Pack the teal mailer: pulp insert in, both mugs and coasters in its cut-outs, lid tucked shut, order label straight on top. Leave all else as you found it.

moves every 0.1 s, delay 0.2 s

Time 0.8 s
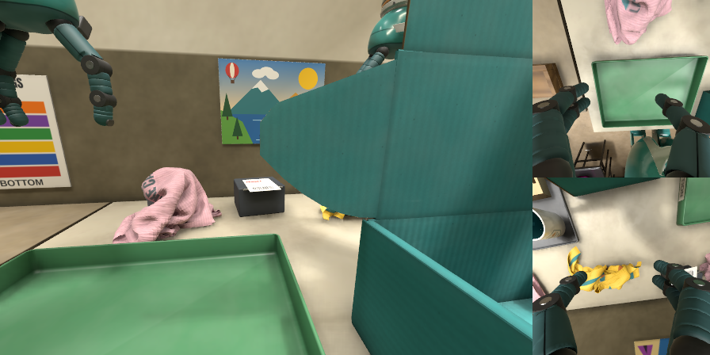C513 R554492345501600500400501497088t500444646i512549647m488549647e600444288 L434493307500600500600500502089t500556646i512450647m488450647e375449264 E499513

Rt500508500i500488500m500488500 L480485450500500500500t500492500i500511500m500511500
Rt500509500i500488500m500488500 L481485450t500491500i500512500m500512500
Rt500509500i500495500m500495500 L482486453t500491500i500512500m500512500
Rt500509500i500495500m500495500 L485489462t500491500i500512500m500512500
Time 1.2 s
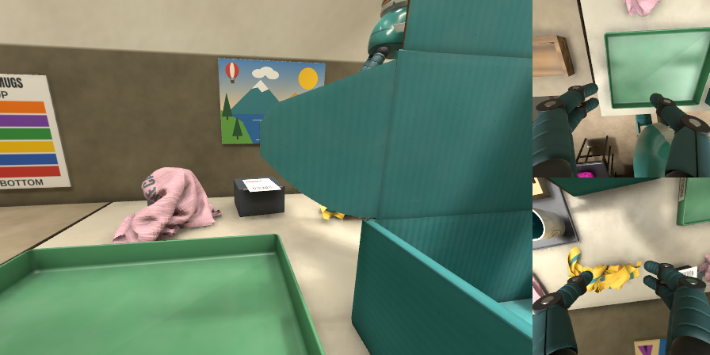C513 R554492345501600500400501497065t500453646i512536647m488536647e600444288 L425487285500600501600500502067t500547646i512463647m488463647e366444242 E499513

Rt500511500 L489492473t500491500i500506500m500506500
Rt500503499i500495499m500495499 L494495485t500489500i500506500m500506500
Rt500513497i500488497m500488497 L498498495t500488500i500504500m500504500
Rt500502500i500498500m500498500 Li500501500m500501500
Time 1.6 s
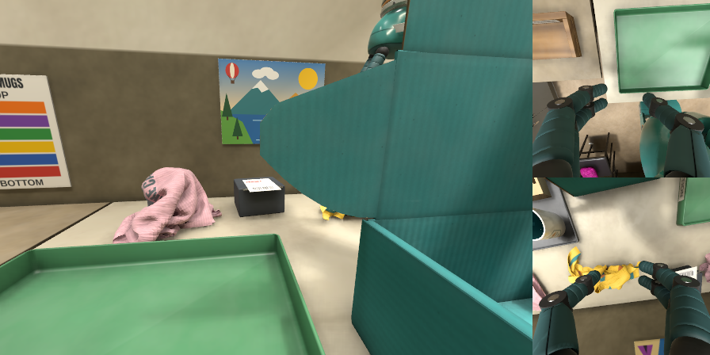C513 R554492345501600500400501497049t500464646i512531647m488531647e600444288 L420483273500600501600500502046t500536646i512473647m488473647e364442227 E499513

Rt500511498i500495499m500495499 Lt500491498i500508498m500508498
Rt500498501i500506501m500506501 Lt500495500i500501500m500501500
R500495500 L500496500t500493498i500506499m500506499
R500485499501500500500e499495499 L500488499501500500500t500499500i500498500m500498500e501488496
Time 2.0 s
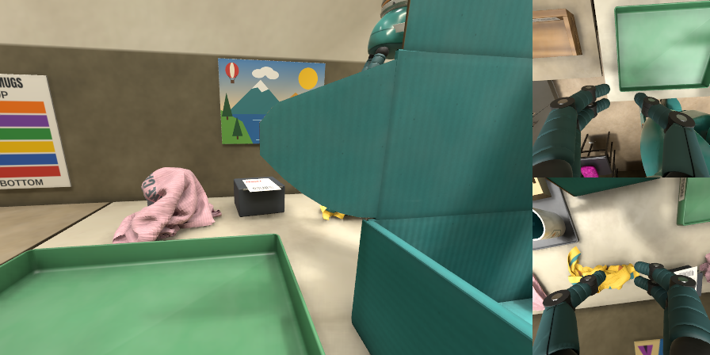C513 R554492345501600500400501497036t500472644i512526646m488526646e600444288 L420483273500600500600500502029t500525645i512479646m488479646e364442227 E499513

R500474499502500500500e498488497 L500478498502500500500i500498500m500498500e501477493
R500468499502500500500e496480494 L500472498e501473494
R500473499e493480494 L500474499501500500500e500477499
R500478500500500500500e493481494 L500478500e500483501
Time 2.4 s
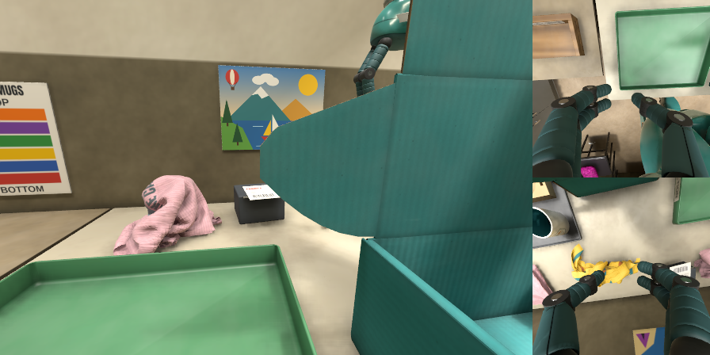C513 R554489344501600502400501497045t500468645i512530646m488530646e599446286 L420482271500600502600500502029t500523645i512478646m488478646e364442224 E499513

R500485500e492485494 L500484500e499489504
R500489501499500500500e489486493 L500487501499500500500e499493507
R499496502e486488493 L500492502498500500500e499499510
R500509502498500500500e491499498 L500502503497500500500e500507512
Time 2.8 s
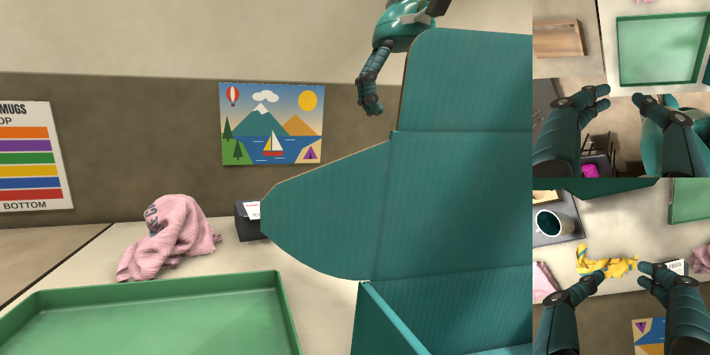C513 R554492343500600502400500497045t500468645i512531646m488531646e595450282 L420485270500600503600500502029t500524645i512477646m488477646e364448224 E499513

R500509502498500500500e496504502 Le500508507
L500503501
hold
hold
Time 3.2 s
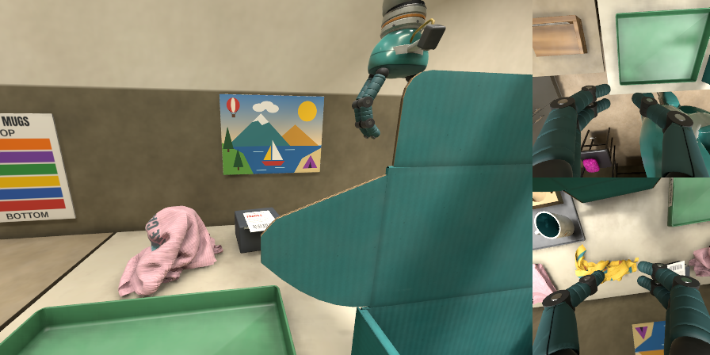C513 R554499343501600499400501497045t500468645i512531646m488531646e592454281 L420490271500600499600500502029t500524645i512477646m488477646e364454227 E499513

E502504
E510522
E521546
E528561
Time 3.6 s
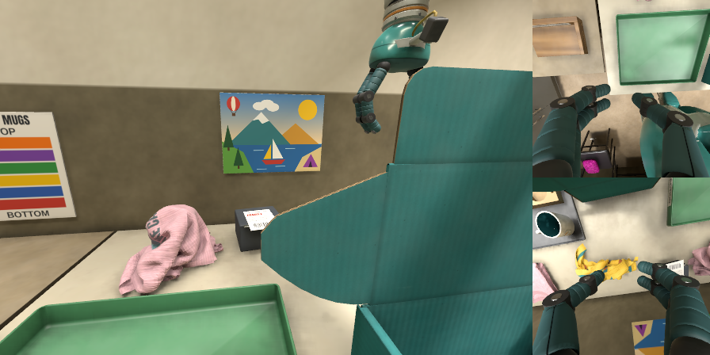C514 R555498342501600500400501498045t500468645i512531646m488531646e593453280 L421489271500600500600500501029t500524645i512477646m488477646e364454229 E499514

E525555
hold
hold
hold
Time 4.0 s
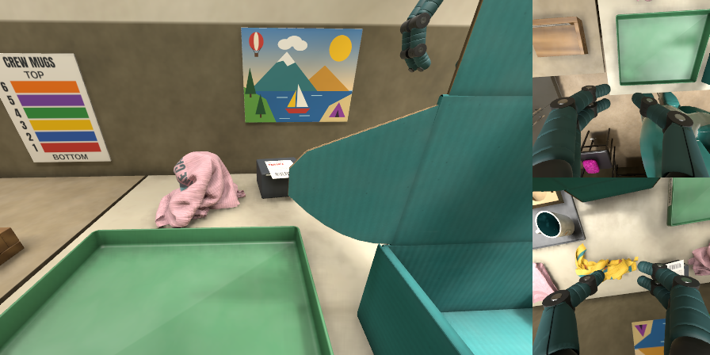C527 R567492337500600500400501508045t500468645i512531646m488531646e598448271 L426484280500600500600500491029t500524645i512477646m488477646e365449243 E505527

hold
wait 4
B499497500
B499494501
B498491502
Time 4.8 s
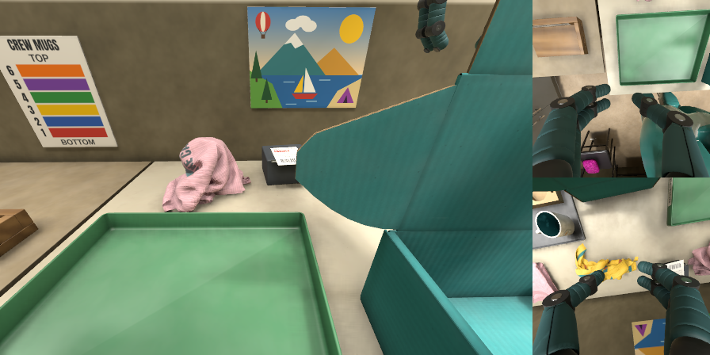C529 R567492336501600500400501509045t500468645i512531646m488531646e599448270 L426483280500600500600500490029t500524645i512477646m488477646e365448244 E506529

B497488502
B496484502
B496481502
B495479503
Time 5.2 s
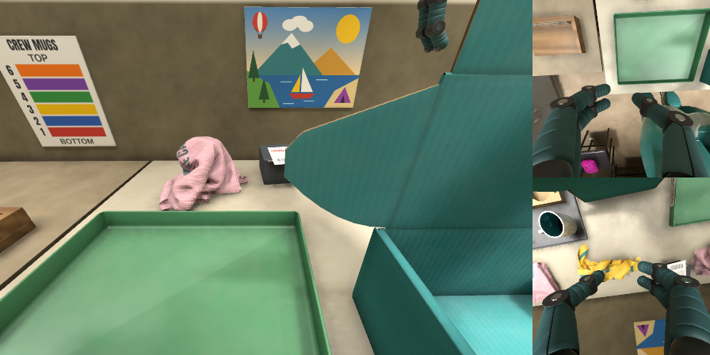C529 R567492336501600500400501509045t500468645i512531646m488531646e599448270 L426483280500600500600500490029t500524645i512477646m488477646e366448243 E506529

B494476504
B494474504
B493471504
R501500500 B493469505
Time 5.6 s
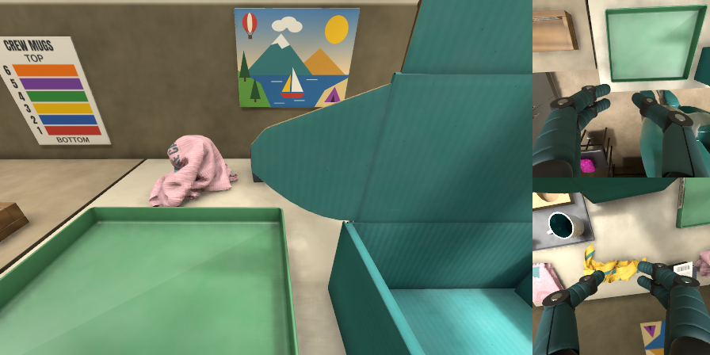C529 R567492336501600500400501509045t500468645i512531646m488531646e600448270 L426483280500600500600500490029t500524645i512477646m488477646e367448243 E506529

B493467505
B492466505
B491464505
B491463506
